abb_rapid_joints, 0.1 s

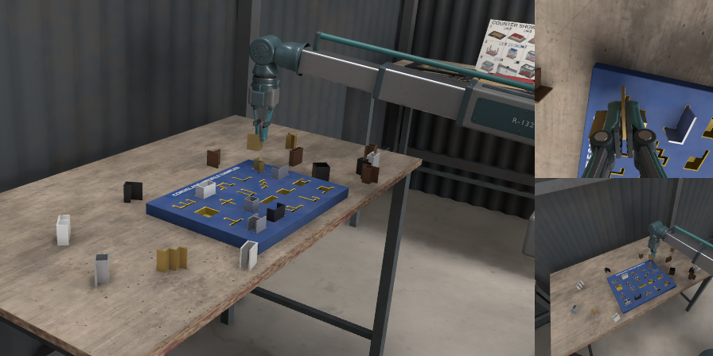R joints -9 96 181 181 0 -96 85, 858 124 961, 0 -1 -100, -97 -24 0, 2. Torso joints 607. Base. Camera -8 1518 1465, 48 -80 -36, -84 -53 6
MoveAbsJ [-8.8,96.4,181.1,181.1,-0.3,-96.3,84.8], vmax, fine, tool0;
g_MoveTo 1.8;
Set_torso [607.4];
Set_base [0.0,0.0,0.0];

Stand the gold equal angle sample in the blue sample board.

MoveAbsJ [-14.2,96.3,176.8,176.8,-0.1,-96.4,100.7], vmax, fine, tool0;
g_MoveTo 0.0;
